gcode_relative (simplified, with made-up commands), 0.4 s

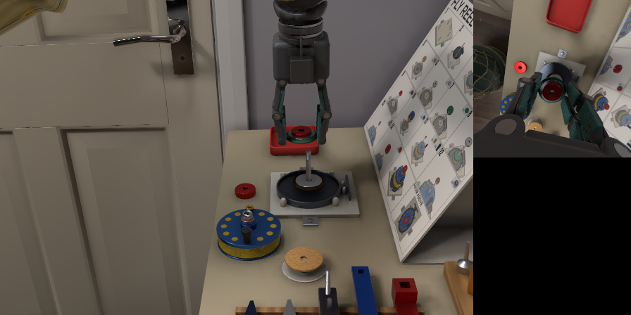R 803 115 120, 1 0 -100, 95 -30 0, 47. Camera 522 -711 548, 18 86 -48, 97 -24 -6

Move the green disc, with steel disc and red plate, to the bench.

G91 G1 X-41.9 Y65.9 Z-3.1 A0.0 B0.0 C0.0 S40.6
